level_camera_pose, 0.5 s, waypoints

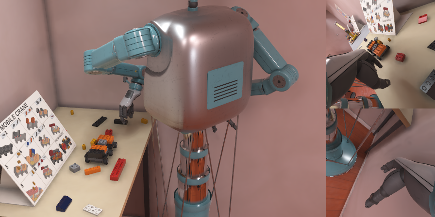R 292 994 1750, 41 91 -4, -78 38 50, 96, tips 15 -12 123, 21 106 124, 4 106 125. L -173 902 1689, 0 100 0, 46 0 89, 28, tips 15 -17 124, 15 -77 125, 6 -44 74. Base. Camera 982, 0 45 89, 100 1 0
R573748687541591496422538550096t500500500i500500500m500500500 L457725672500600500546500589028t500500500i500500500m500500500 B500500500

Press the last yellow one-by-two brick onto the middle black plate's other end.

L465727682500600500595500530028
